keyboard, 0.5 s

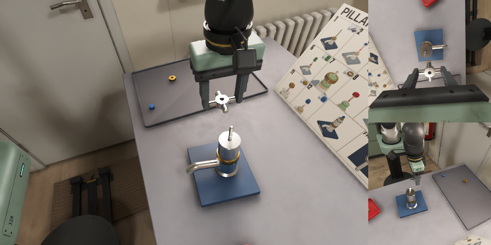R 50 292 302, 0 100 1, -98 0 -19, 57. Base. Camera 530, -7 76 64, 100 9 0

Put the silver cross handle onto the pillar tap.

> d16 f23 s30 x10
